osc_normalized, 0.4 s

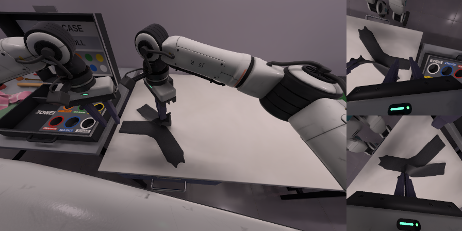R 413 118 1000, 0 -1 -100, 72 69 0, 4. L 336 293 1012, 0 0 -100, -46 89 0, 36. Base. Head 12 52. Camera 144 16 1362, 60 13 -79, 21 -98 0

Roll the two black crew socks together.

[-0.171, -0.094, -0.230, 0.000, 0.000, 0.000, 0.92, 0.000, 0.000, 0.000, 0.000, 0.000, 0.000, 0.43, 0.000, 0.000, 0.000, 0.000, 0.000]
